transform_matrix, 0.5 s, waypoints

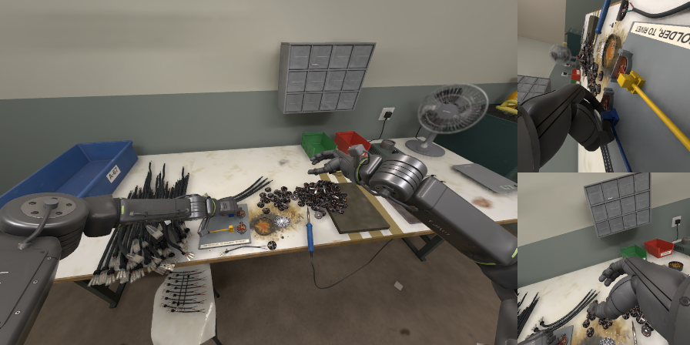R 516 -223 297, 44 70 -56, 86 -50 6, 39, tips 13 14 104, 20 65 105, 5 66 105, -8 34 56, -17 33 50. L 611 35 24, 55 -3 -83, -7 99 -9, 4, tips 14 -26 90, 15 -48 92, 6 -38 52, -8 -36 47, -18 -35 42. Base. Head -8 38. Camera 139 -13 588, 78 -11 -62, -14 -99 0
right matrix: 0.240 0.864 0.442 0.516 0.507 -0.500 0.702 -0.223 0.828 0.055 -0.558 0.297; gripper: 0.039; thumb: 0.013 0.014 0.104; index: 0.020 0.065 0.105; middle: 0.005 0.066 0.105; ring: -0.008 0.034 0.056; little: -0.017 0.033 0.050
left matrix: -0.831 -0.074 0.551 0.611 -0.110 0.993 -0.032 0.035 -0.545 -0.087 -0.834 0.024; gripper: 0.004; thumb: 0.014 -0.026 0.090; index: 0.015 -0.048 0.092; middle: 0.006 -0.038 0.052; ring: -0.008 -0.036 0.047; little: -0.018 -0.035 0.042
base: 0.000 0.000 0.000
head: -0.138 0.661

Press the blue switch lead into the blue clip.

right matrix: 0.241 0.864 0.441 0.515 0.507 -0.500 0.702 -0.223 0.827 0.055 -0.559 0.297; thumb: 0.013 0.013 0.104
left matrix: -0.831 -0.074 0.551 0.612 -0.109 0.994 -0.030 0.036 -0.545 -0.085 -0.834 0.010; gripper: 0.000; thumb: 0.016 -0.040 0.084; index: 0.018 -0.036 0.085; ring: -0.008 -0.036 0.046; little: -0.018 -0.035 0.043
head: -0.137 0.661
